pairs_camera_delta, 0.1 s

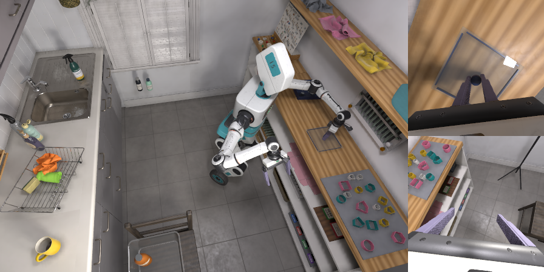R 433 242 1301, 30 78 55, -90 43 -11, 128. L 920 9 1698, -3 56 83, -62 64 -46, 29. Base. Camera 1408, 4 -56 -83

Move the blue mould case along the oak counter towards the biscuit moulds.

R: position x=+0 y=+0 z=+0 | L: position x=+4 y=-14 z=-26 rotation rx=+0.0 ry=-0.2 rz=-0.3 grip=-10 | base forward=+0 left=+0 turn_left=+0.0
